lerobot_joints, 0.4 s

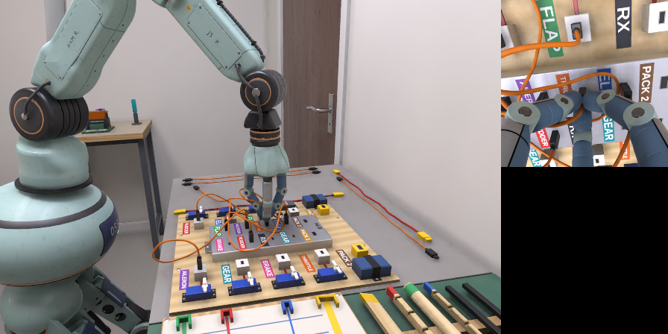R joints 25 28 103 5 41 9, 431 -212 59, 0 0 -100, 79 -61 0, 3, tips 0 -11 148, 7 2 147, -9 3 149. Torso joints 270. Base. Camera 302 -831 367, 15 94 -31, 98 -17 -4
{"j1.pos": 25.4, "j2.pos": 28.3, "j3.pos": 103.2, "j4.pos": 5.4, "j5.pos": 41.2, "j6.pos": 8.7, "grip.pos": 2, "thumb_x.pos": 0.0, "thumb_y.pos": -11.2, "thumb_z.pos": 147.8, "index_x.pos": 7.5, "index_y.pos": 2.5, "index_z.pos": 146.8, "middle_x.pos": -8.9, "middle_y.pos": 2.8, "middle_z.pos": 148.6, "t1.pos": 269.6, "forward.pos": 0.0, "left.pos": 0.0, "turn_left.pos": 0.0}

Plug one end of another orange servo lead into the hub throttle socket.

{"j1.pos": 25.4, "j2.pos": 26.4, "j3.pos": 102.9, "j4.pos": 5.1, "j5.pos": 43.4, "j6.pos": 9.1, "grip.pos": 0, "thumb_x.pos": 0.0, "thumb_y.pos": -6.5, "thumb_z.pos": 146.2, "index_x.pos": 6.8, "index_y.pos": 3.9, "index_z.pos": 146.6, "middle_x.pos": -6.2, "middle_y.pos": 4.9, "middle_z.pos": 146.3, "t1.pos": 269.9, "forward.pos": 0.1, "left.pos": 0.0, "turn_left.pos": 0.0}
